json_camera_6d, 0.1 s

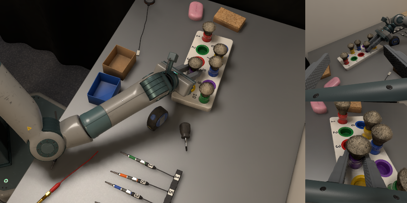R 141 -108 1319, 53 -26 81, 77 55 -32, 31. L -34 -489 1286, 61 78 -16, -78 54 -32, 128. Camera 1107, 2 -53 -85
{"right": {"position": [0.141, -0.108, 1.319], "rotation": [0.364, -0.792, -0.491, 0.768, 0.553, -0.323], "gripper": 0.031}, "left": {"position": [-0.034, -0.489, 1.286], "rotation": [0.160, -0.314, -0.936, -0.778, 0.543, -0.316], "gripper": 0.128}}

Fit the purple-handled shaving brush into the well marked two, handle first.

{"right": {"position": [0.141, -0.113, 1.311], "rotation": [0.363, -0.792, -0.492, 0.768, 0.553, -0.324], "gripper": 0.000}, "left": {"position": [-0.034, -0.489, 1.286], "rotation": [0.159, -0.314, -0.936, -0.778, 0.544, -0.315], "gripper": 0.128}}
